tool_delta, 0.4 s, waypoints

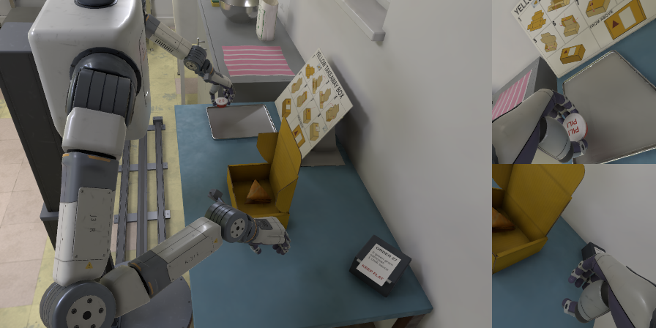R 117 828 614, 12 99 7, 87 -14 47, 28, tips 15 25 124, 21 68 125, 4 69 125, -13 69 121, -27 71 109. L -28 891 1360, 0 100 1, -94 0 -34, 43, tips 15 -18 124, 21 -74 125, 4 -76 125, -12 -71 122, -28 -72 109. Base. Camera 1761, 5 67 74, 100 -8 0

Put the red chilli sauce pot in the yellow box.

R500500500500500500499t500500500m500500500l500500500 L649529460500500510485t500490498i500506499m500504499l500500500 B500500500
